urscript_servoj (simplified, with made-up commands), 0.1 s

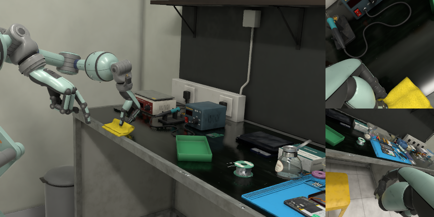R joints 92 57 -80 130 -117 84 -112, 488 -187 192, 1 0 -100, 100 9 1, 0, tips 33 78 94, 29 109 121, 5 40 64, -10 38 59. L joints 46 67 -47 106 63 -92 77, 478 393 28, -31 -30 -90, -63 -64 43, 0, tips 14 -35 126, 23 -49 125, 7 -51 126, -10 -43 55. Torso joints 319. Camera 911 -1066 460, -18 95 -23, 98 20 4
right: servoj([1.6079, 0.9978, -1.3961, 2.2714, -2.0422, 1.4574, -1.9610])
right: rq_move(255)
right: set_thumb([0.033, 0.078, 0.094])
right: set_index([0.029, 0.109, 0.121])
right: set_middle([0.005, 0.040, 0.064])
right: set_ring([-0.010, 0.038, 0.059])
left: servoj([0.7942, 1.1720, -0.8207, 1.8534, 1.1063, -1.6086, 1.3367])
left: rq_move(255)
left: set_thumb([0.014, -0.035, 0.126])
left: set_index([0.023, -0.049, 0.125])
left: set_middle([0.007, -0.051, 0.126])
left: set_ring([-0.010, -0.043, 0.055])
set_torso([0.319])

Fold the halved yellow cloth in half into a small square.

right: set_index([0.029, 0.109, 0.122])
left: servoj([0.8137, 1.1517, -0.8193, 1.7761, 1.0987, -1.6006, 1.2766])
left: set_thumb([0.016, -0.054, 0.119])
left: set_index([0.021, -0.041, 0.122])
left: set_middle([0.005, -0.043, 0.122])
left: set_ring([-0.010, -0.043, 0.056])
